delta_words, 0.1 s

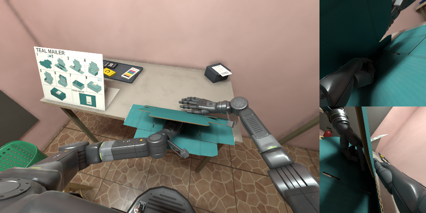R 181 560 418, -40 90 16, -84 -43 34, 27, tips 56 104 73, 26 139 103, 4 153 102, -17 145 97, -40 123 85. L 88 573 339, 23 90 37, -44 44 -78, 0, tips 32 -80 92, 29 -110 122, 5 -40 64, -10 -37 59, -22 -38 54. Base. Head 14 46. Camera 1356, -1 76 65, 100 1 0

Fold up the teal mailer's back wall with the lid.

R right 4 down 20 near 21 tipnear 2 cw 3 tipright 6 open 4t506497501i500505494m500500500r500500500l500500500 L left 5 down 25 near 7 tipnear 2 tipleft 3t500520517i498521505m500500500r500500500l500500500 B500500500 E500499
